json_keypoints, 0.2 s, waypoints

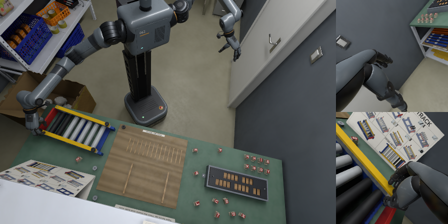R 184 -811 108, 0 0 -100, 82 -57 0, 33, tips 18 23 123, 26 71 125, 6 74 125, -13 40 66. L 398 444 323, 0 0 -100, -90 -43 0, 96, tips 17 13 122, 29 -106 123, 6 -107 125, -18 -107 121. Base. Camera 854 -436 1178, -31 30 -90, 54 84 9
{"right": {"points": [183.1, -810.4, 228.3, 161.8, -795.4, 108.1, 205.4, -825.8, 108.4], "thumb": [17.8, 23.0, 123.5], "index": [25.8, 71.4, 124.6], "middle": [5.6, 73.8, 125.1], "ring": [-13.1, 39.8, 66.5]}, "left": {"points": [397.4, 444.7, 443.4, 345.4, 419.3, 323.3, 450.0, 469.4, 323.4], "thumb": [16.9, 12.7, 122.0], "index": [29.1, -106.0, 123.5], "middle": [5.6, -106.9, 124.6], "ring": [-18.0, -107.0, 121.0]}, "base": [0.0, 0.0, 0.000]}

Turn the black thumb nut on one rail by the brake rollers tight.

{"right": {"points": [166.1, -829.8, 227.1, 147.2, -816.0, 106.5, 190.6, -846.2, 107.8], "thumb": [16.9, 22.4, 123.8], "index": [25.8, 71.0, 124.9], "middle": [5.6, 71.1, 124.5], "ring": [-13.3, 39.9, 65.9]}, "left": {"points": [398.3, 442.4, 444.3, 346.3, 417.3, 324.2, 450.9, 467.3, 324.4]}, "base": [0.0, 0.0, 0.001]}
